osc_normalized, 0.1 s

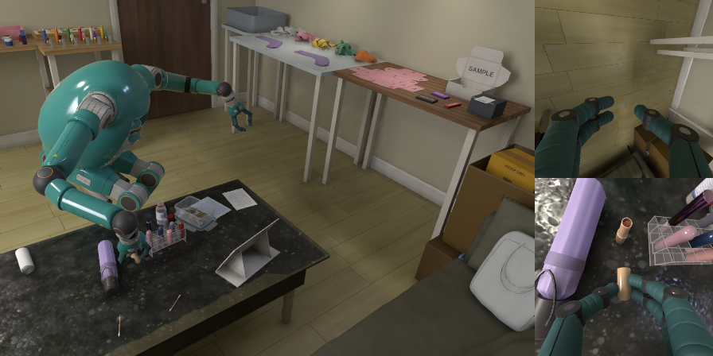R 366 -553 477, -12 37 -92, 62 75 22, 12, tips 0 -15 145, 12 13 146, -12 15 147. L 560 414 575, 47 19 -86, 67 56 48, 27, tips 0 23 145, 12 -21 146, -12 -21 146. Base. Camera 895 -1522 1438, -9 85 -51, 99 14 6

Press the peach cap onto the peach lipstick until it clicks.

[-0.038, 0.048, 0.062, -0.027, -0.186, 0.115, 1.00, 0.000, 0.000, 0.000, 0.000, -0.006, 0.001, 0.000, 0.000, 0.000, 0.000, 0.000, 0.000, 0.000, 0.000, 0.000, 0.56, 0.000, 0.000, 0.000, 0.000, 0.000, 0.000, 0.000, 0.000, 0.000, 0.000, 0.000, 0.000]
